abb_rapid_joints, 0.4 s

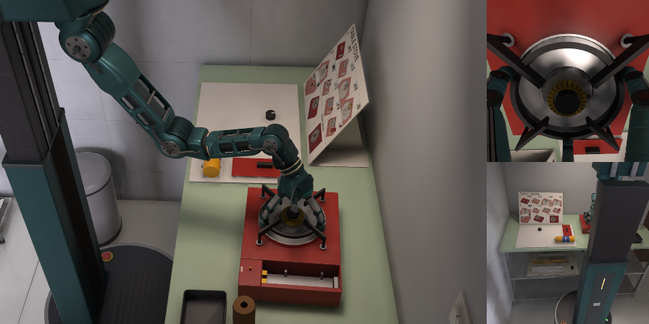R joints 12 29 79 -14 -71 -159, 584 -133 107, 0 0 -100, -84 54 0, 148, tips 0 -90 149, 77 44 150, -76 44 151. Torso joints 737. Base. Camera 474 -1227 1370, -2 71 -70, 100 3 1
MoveAbsJ [12.0,29.0,79.3,-14.2,-70.9,-159.1], vmax, fine, tool0;
g_MoveTo 147.8;
Set_thumb [0.0,-89.7,149.4];
Set_index [77.0,44.5,150.2];
Set_middle [-76.1,43.9,150.8];
Set_torso [737.0];
Set_base [0.0,0.0,0.0];

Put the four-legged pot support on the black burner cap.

MoveAbsJ [11.9,29.5,82.0,-14.0,-74.0,-159.9], vmax, fine, tool0;
Set_thumb [0.0,-96.9,145.6];
Set_index [84.2,48.6,144.7];
Set_middle [-84.1,48.0,145.1];
